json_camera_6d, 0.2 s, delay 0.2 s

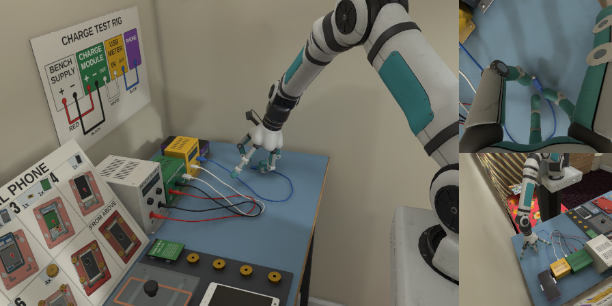R 78 36 1203, -29 77 57, 90 43 -12, 28, tips 0 -22 133, 112 -37 129, 13 18 132, -13 18 132, -112 -36 130. Base. Camera 647, -4 -87 -50
{"arm": {"position": [0.078, 0.036, 1.203], "rotation": [0.334, -0.473, 0.815, 0.896, 0.426, -0.120], "gripper": 0.028, "thumb": [0.000, -0.022, 0.133], "index": [0.112, -0.037, 0.129], "middle": [0.013, 0.018, 0.132], "ring": [-0.013, 0.018, 0.132], "little": [-0.112, -0.036, 0.130]}, "base": [0.000, 0.000, 0.000]}

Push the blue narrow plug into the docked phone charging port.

{"arm": {"position": [0.077, 0.043, 1.209], "rotation": [0.352, -0.474, 0.807, 0.889, 0.439, -0.130], "gripper": 0.028, "thumb": [0.000, -0.023, 0.132], "index": [0.113, -0.037, 0.129], "middle": [0.013, 0.018, 0.132], "ring": [-0.013, 0.018, 0.132], "little": [-0.113, -0.037, 0.130]}, "base": [0.000, 0.000, 0.000]}
